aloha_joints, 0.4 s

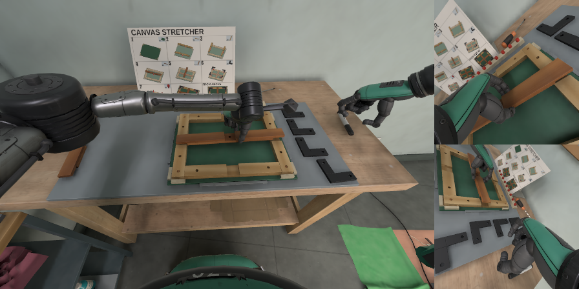R joints 45 87 -40 93 114 -64 -46, 462 -433 133, -1 0 -100, 71 70 -1, 23, tips 16 20 106, 17 73 108, 6 43 74, -10 41 66, -21 39 60. L joints 89 7 -96 89 50 -80 88, 491 -103 60, -4 0 -100, -100 -1 4, 30, tips 15 -24 124, 23 -69 125, 6 -69 125, -10 -43 56, -22 -42 51. Torso joints 292. Base. Head -3 46. Camera 113 -5 463, 64 -4 -77, -5 -100 0
[1.550, 0.130, -1.679, 1.561, 0.869, -1.405, 1.537, 0.31, 0.015, -0.024, 0.124, 0.023, -0.069, 0.125, 0.006, -0.069, 0.125, -0.010, -0.043, 0.056, -0.022, -0.042, 0.051, 0.788, 1.525, -0.696, 1.617, 1.986, -1.116, -0.804, 0.24, 0.016, 0.020, 0.106, 0.017, 0.073, 0.108, 0.006, 0.043, 0.074, -0.010, 0.041, 0.066, -0.021, 0.039, 0.060, 0.292, 0.000, 0.000, 0.000, -0.055, 0.796]

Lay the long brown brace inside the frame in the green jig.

[1.542, 0.124, -1.683, 1.550, 0.865, -1.402, 1.535, 0.16, 0.018, -0.054, 0.114, 0.022, -0.053, 0.120, 0.006, -0.056, 0.120, -0.010, -0.043, 0.056, -0.021, -0.041, 0.051, 0.788, 1.526, -0.696, 1.618, 1.987, -1.116, -0.805, 0.24, 0.016, 0.020, 0.106, 0.017, 0.073, 0.108, 0.006, 0.043, 0.074, -0.010, 0.041, 0.066, -0.021, 0.039, 0.060, 0.292, 0.000, 0.000, 0.000, -0.053, 0.794]
